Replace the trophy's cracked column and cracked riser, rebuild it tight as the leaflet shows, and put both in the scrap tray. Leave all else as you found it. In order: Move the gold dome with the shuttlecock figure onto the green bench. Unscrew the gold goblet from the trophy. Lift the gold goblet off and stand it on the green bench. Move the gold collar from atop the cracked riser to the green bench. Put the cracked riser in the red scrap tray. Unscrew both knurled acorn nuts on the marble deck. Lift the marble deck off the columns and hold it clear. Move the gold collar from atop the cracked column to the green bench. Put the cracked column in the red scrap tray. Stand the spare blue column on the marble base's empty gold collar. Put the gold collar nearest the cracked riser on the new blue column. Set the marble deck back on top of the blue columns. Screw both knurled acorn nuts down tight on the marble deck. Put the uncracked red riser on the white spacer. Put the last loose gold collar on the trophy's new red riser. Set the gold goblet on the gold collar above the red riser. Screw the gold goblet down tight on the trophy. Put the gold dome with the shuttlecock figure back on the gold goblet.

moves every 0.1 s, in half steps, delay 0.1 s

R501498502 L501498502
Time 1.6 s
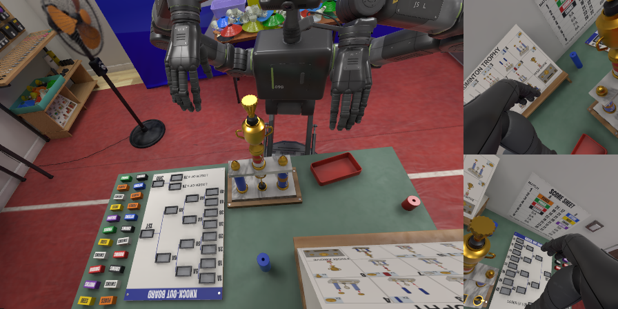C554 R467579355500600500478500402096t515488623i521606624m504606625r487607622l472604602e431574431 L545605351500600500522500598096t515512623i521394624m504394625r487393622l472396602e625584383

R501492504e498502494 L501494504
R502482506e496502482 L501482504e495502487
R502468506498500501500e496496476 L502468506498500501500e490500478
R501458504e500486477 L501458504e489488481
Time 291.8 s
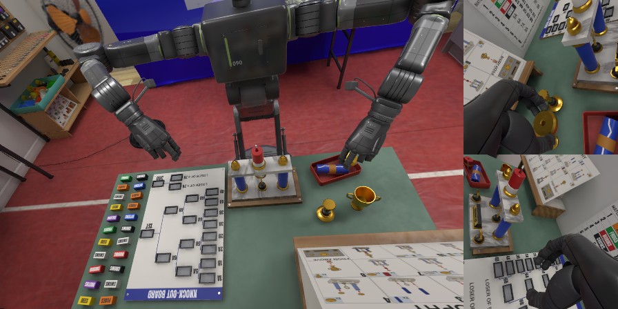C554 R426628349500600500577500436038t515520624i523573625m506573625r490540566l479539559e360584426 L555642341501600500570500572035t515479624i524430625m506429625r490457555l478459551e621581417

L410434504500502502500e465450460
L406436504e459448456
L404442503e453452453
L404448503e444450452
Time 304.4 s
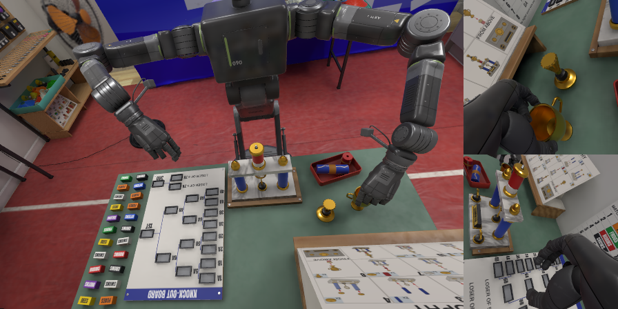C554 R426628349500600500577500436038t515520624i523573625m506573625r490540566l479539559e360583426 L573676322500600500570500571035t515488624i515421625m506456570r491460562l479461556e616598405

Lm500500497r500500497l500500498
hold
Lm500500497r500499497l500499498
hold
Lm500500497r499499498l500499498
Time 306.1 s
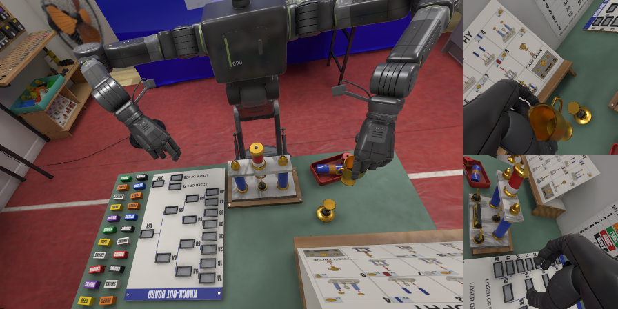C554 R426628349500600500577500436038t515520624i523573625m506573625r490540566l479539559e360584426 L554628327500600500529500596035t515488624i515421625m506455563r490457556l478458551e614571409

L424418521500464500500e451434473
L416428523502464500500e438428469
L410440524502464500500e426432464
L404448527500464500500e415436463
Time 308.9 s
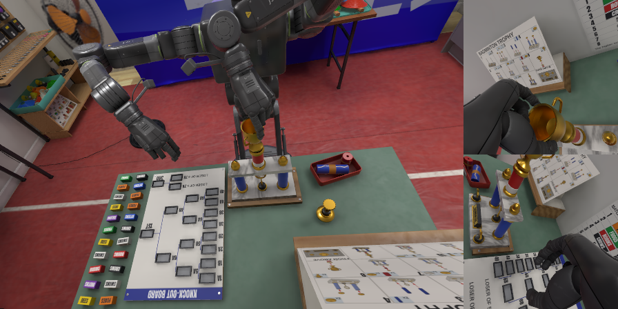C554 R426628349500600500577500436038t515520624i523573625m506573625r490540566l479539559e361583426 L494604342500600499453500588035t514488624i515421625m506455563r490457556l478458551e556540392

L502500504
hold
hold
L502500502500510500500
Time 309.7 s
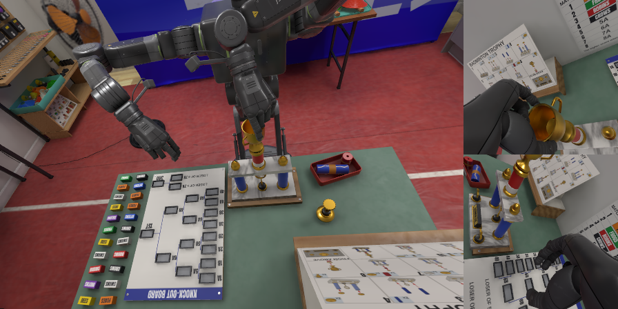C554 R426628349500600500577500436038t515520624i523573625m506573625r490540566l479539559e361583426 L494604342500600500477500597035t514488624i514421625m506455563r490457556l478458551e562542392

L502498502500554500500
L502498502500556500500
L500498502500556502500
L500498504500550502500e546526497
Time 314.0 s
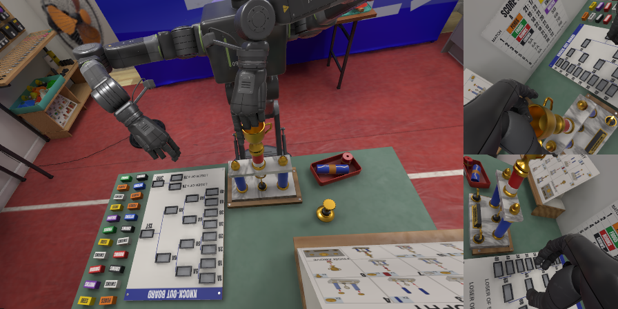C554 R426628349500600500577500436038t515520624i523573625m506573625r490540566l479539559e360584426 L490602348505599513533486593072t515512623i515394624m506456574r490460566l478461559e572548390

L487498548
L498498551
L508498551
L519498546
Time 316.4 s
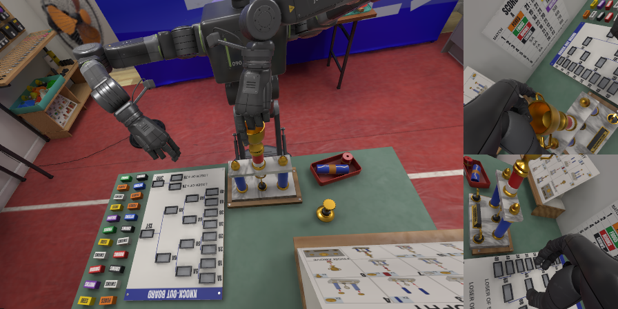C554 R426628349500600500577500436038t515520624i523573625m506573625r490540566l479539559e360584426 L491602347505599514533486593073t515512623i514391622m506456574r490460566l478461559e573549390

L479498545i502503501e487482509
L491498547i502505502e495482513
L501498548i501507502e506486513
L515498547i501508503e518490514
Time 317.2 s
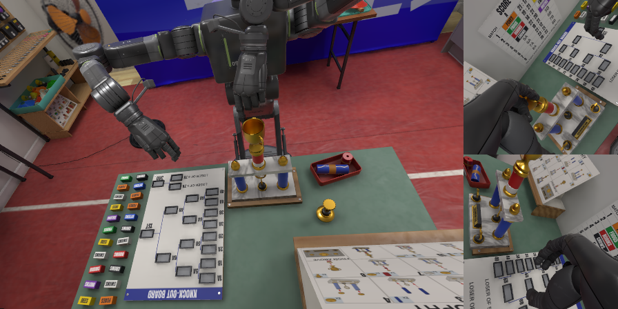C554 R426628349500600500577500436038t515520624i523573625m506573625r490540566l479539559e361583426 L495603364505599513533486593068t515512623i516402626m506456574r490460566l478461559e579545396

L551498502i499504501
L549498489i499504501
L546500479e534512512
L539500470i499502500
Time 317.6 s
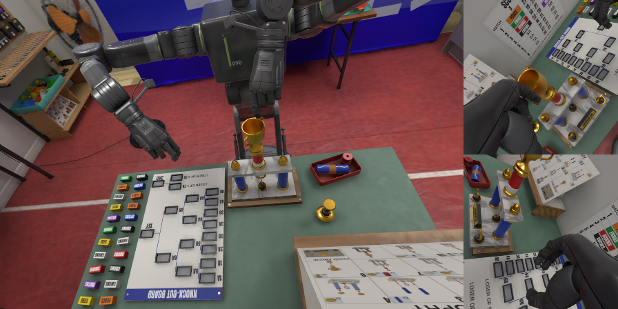C554 R426628349500600500577500436038t515520624i523573625m506573625r490540566l479539559e360584426 L504603362505599513533486593066t515512623i516406627m506456574r490460566l478461559e588548399

L530498462i499499499
L519498456i499497499
L507498453
L493498455i499497499
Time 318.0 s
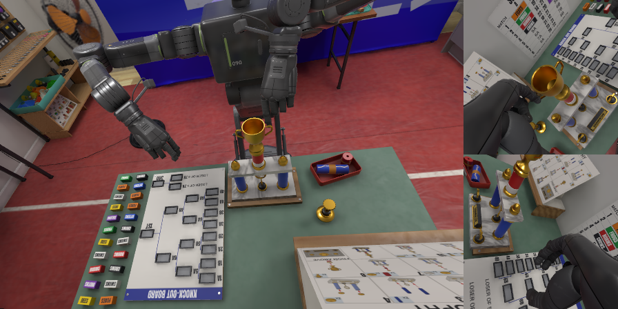C554 R426628349500600500577499436038t515520624i523573625m506573625r490540566l479539559e360584426 L508603353505599514533485593066t515512623i516406626m506456574r490460566l478461559e589551397

L481498460
L470498469
L461498476e460492480
L456500489e458490485
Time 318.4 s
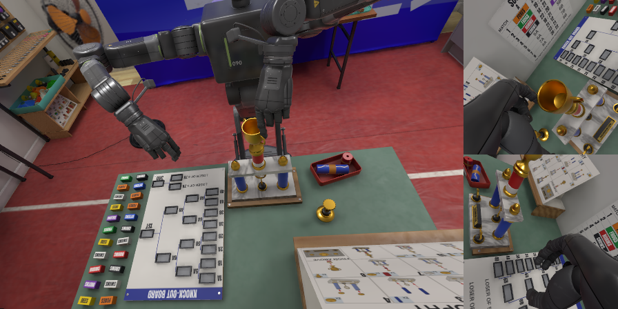C554 R426628349500600500577500436038t515520624i523573625m506573625r490540566l479539559e360583426 L502603346505599514533485593066t515512623i515406626m506456574r490460566l478461559e582551392

L456498499e460490488
L472498503
Li501500501
L502498504i501501501
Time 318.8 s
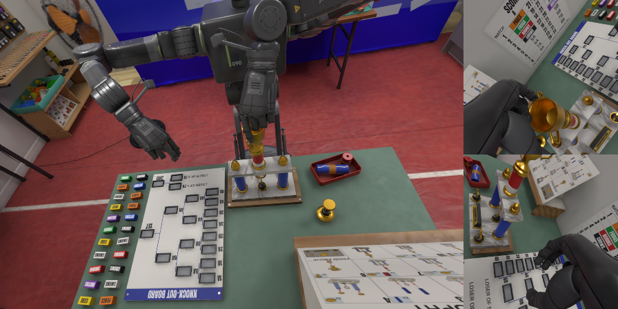C554 R426628349500600500577500436038t515520624i523573625m506573625r490540566l479539559e360584426 L496603345505599514533485593067t515512623i514404626m506456574r490460566l478461559e576549390

hold
Li501501500
Li501501500
hold
L496498504i501500500
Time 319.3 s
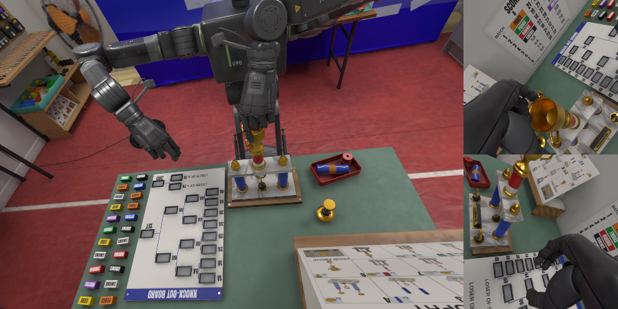C554 R426628349500600500577500436038t515520624i523573625m506573625r490540566l479539559e360584426 L496603345505599513533486593067t515512623i515404626m506456574r490460566l478461559e576549390

L481498514
L468498524
L466498534
L473498543i502501501
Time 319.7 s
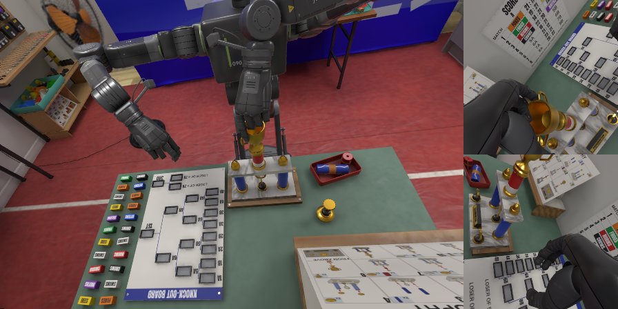C554 R426628349500600500577500436038t515520624i523573625m506573625r490540566l479539559e360584426 L491603348505599513533486593068t515512623i515403626m506456574r490460566l478461559e572548390

L485498548i502502501
L499498548
L513498547e514486517
L523498544i500502500e522486520
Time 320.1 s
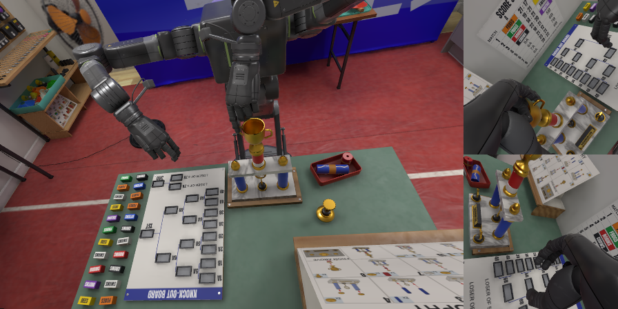C554 R426628349500600500577500436038t515520624i523573625m506573625r490540566l479539559e360583426 L489603358505599513533486593068t515512623i517403626m506456574r490460566l478461559e573545392

L532498537
L540498530i499501500
L546498517
L551498506
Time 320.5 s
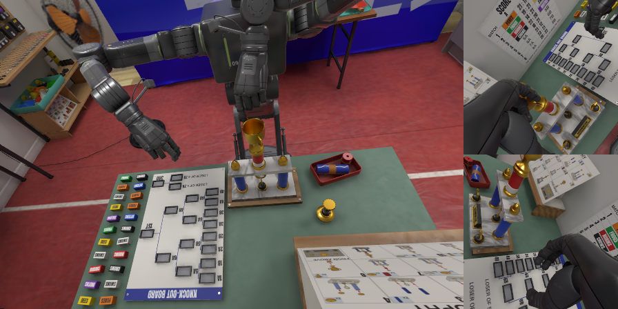C554 R426628349500600500577500436038t515520624i523573625m506573625r490540566l479539559e360583426 L495603364505599513533486593068t515512623i516402626m506456574r490460566l478461559e581545396

L552498494i499502500
L548498483i499502500
L541500471
L532500464i498501500e516512502
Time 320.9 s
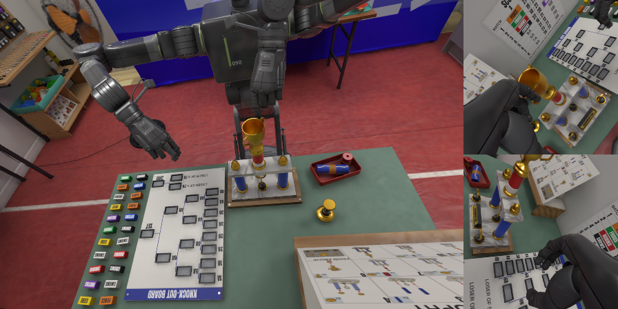C554 R426628349500600500577500436038t515520624i523573625m506573625r490540566l479539559e360583426 L505603362505599513533486593067t515512623i516404626m506456574r490460566l478461559e589549398

L521498457e506508497
L509498455i498501500e495508491
L497498454i499500500e484506484
L485498459
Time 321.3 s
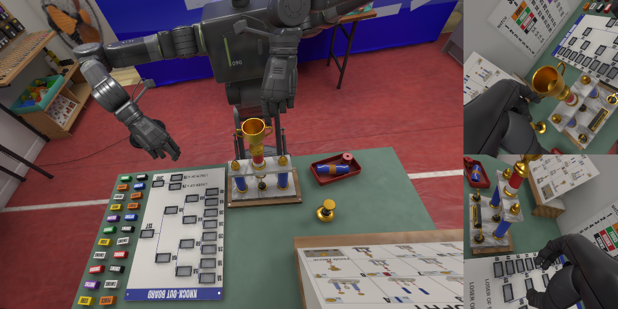C554 R426628349500600500577500436038t515520624i523573625m506573625r490540566l479539559e360584426 L508603352505599514533485593066t515512623i515407626m506456574r490460566l478461559e588551396

L474498465
L465498474i500497500
L458498485
L453498495i501497499
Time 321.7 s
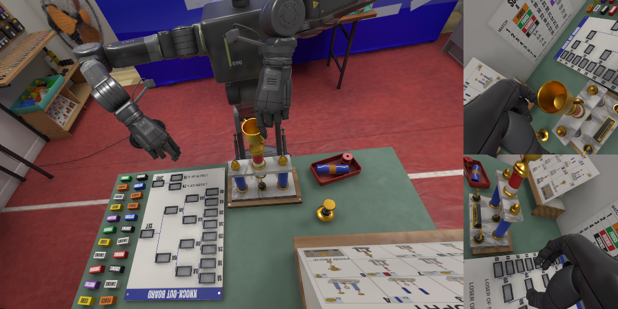C554 R426628349500600500577500436038t515520624i523573625m506573625r490540566l479539559e360584426 L502603345505599514533485593066t515512623i514406626m506456574r490460566l478461559e580551391

L453500509i501498499
L456500521i502498499e465486496
L463498532
L470496540i502500501
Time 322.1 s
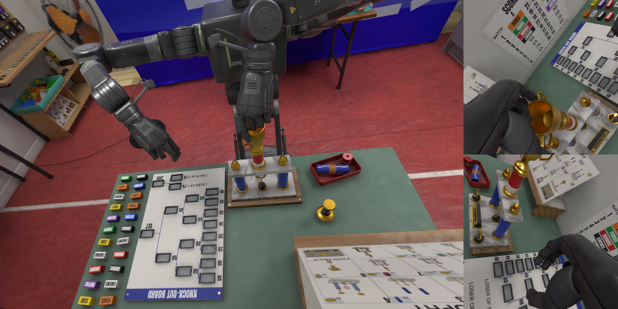C554 R426628349500600500577500436038t515520624i523573625m506573625r490540566l479539559e360584426 L492603347505599513533486593068t515512623i515403625m506456574r490460566l478461559e573548390

L481498546
L493498549i501503501
L507498547i501504501
L517498544
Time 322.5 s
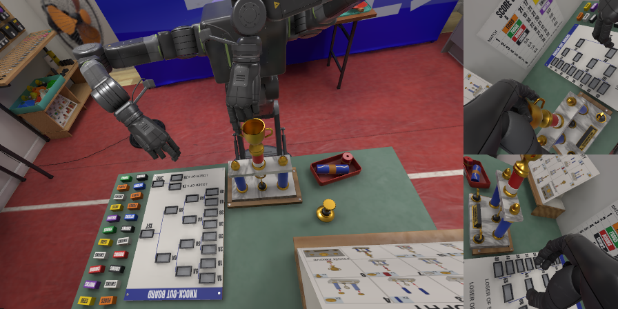C554 R426628349500600500577500436038t515520624i523573625m506573625r490540566l479539559e360584426 L488603357505599513533486593068t515512623i516403626m506456574r490460566l478461559e572546392

L529498541e528490519
L538498534e537494522
L547498523e542502519
L549498511i499502500e544508517
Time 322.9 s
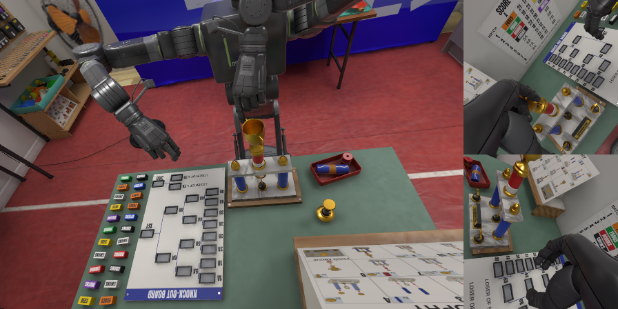C554 R426628349500600500577500436038t515520624i523573625m506573625r490540566l479539559e360584426 L494603364505599513533486593068t515512623i517403626m506456574r490460566l478461559e580545396

L552498498
L549500487
L544498475
L537498468
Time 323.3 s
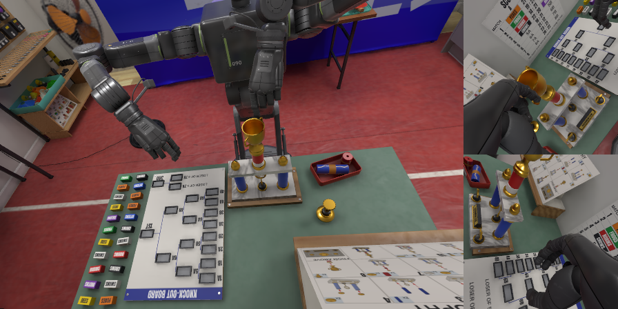C554 R426628349500600500577500436038t515520624i523573625m506573625r490540566l479539559e360584426 L505603361505599513533486593067t515512623i516405626m506456574r490460566l478461559e588548398

L526500461i498500500
L515500456i498500500
L503498453
L491498455e478500484
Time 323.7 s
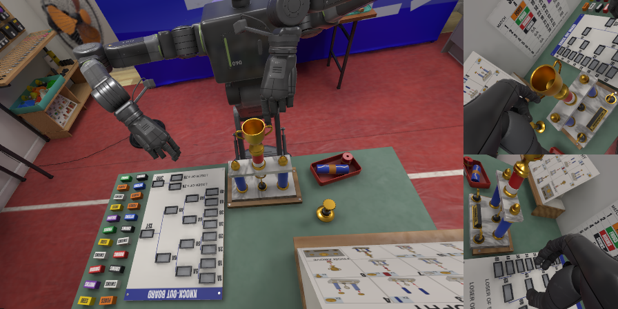C554 R426628349500600500577499436038t515520624i523573625m506573625r490540566l479539559e360584426 L508603354505599514533485593066t515512623i516406626m506456574r490460566l478461559e589552396

L478498462i499498499
L468498469
L460498480i500496499
L455498491
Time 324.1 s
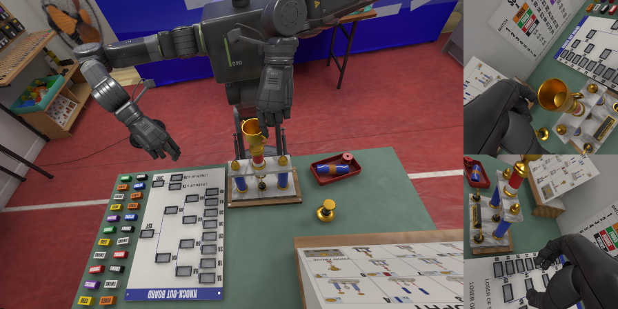C554 R426628349500600500577500436038t515520624i523573625m506573625r490540566l479539559e360584426 L503603346505599514533485593066t515512623i514407626m506456574r490460566l478461559e581551392

L452498503i501496500
L453498515i502498500
L462498524
L471498527e478484502
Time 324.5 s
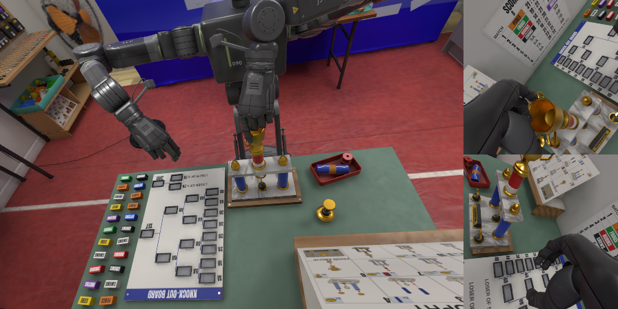C554 R426628349500600500577500436038t515520624i523573625m506573625r490540566l479539559e360584426 L493603346505599514533486593068t515512623i514403626m506456574r490460566l478461559e573549389

L479498528i502500500
L487498528i503501501
L492498523i503503501
L496498519
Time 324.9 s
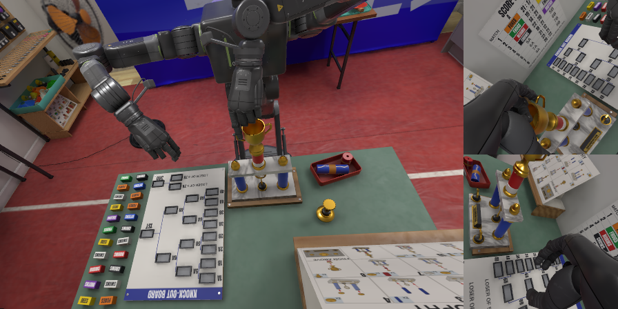C554 R426628349500600500577500436038t515520624i523573625m506573625r490540566l479539559e360583426 L489603351505599513532486594069t515512623i514399625m506456574r490460566l478461559e571547390

L498498514i503505501
L499498512i503506502
hold
Li503507502
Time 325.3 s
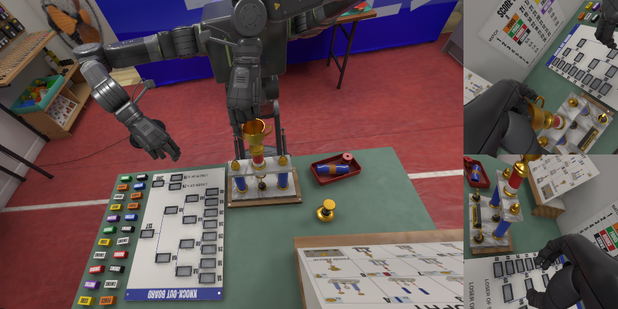C554 R426628349500600500577500436038t515520624i523573625m506573625r490540566l479539559e360584426 L488603353505599513532486594069t515512623i515400625m506456574r490460566l478461559e571547391

Li502508502
hold
hold
Li502507502
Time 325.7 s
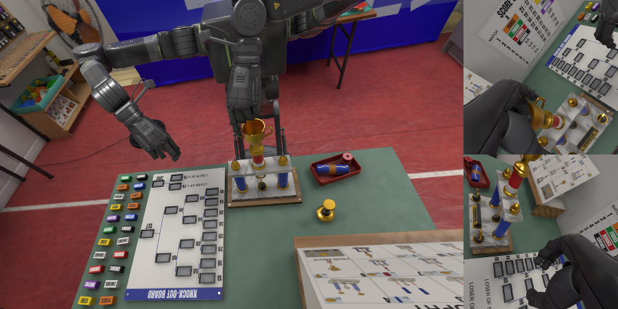C554 R426628349500600500577500436038t515520624i523573625m506573625r490540566l479539559e360584426 L488603353505599513532486594068t515512623i516401625m506456574r490460566l478461559e571547391

hold
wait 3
Li502506501
hold
Li502505501
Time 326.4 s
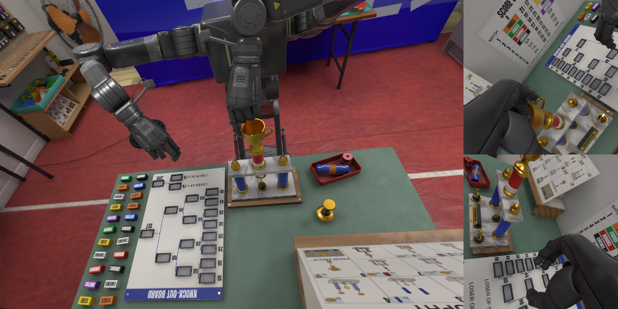C554 R426628349500600500577500436038t515520624i523573625m506573625r490540566l479539559e360584426 L488603353505599513532486594068t515512623i516401625m506456574r490460566l478461559e571547391

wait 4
Li501506501
L500496504
L500484496
L501472488i502506502
L501464492i501506501
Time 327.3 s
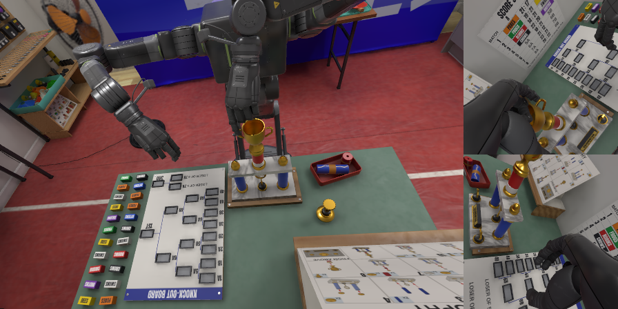C554 R426628349500600500577500436038t515520624i523573625m506573625r490540566l479539559e360584426 L487600351505599513533486593066t515512623i517406626m506456574r490460566l478461559e570546390

L504468498i500497500
L504480500i498489497
Li498488497
hold
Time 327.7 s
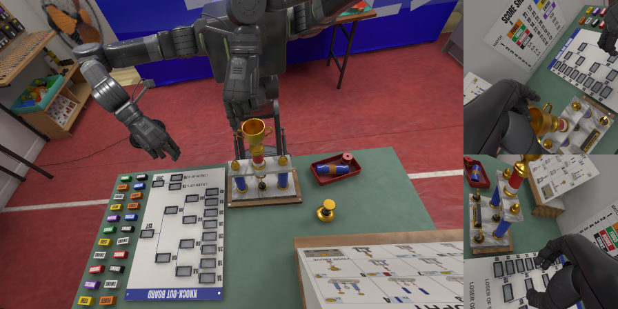C554 R426628349500600500577500436038t515520624i523573625m506573625r490540566l479539559e361583426 L487596351505599513533486593070t515512623i515398625m506456574r490460566l478461559e570546391

Li500497499
hold
hold
L504498504
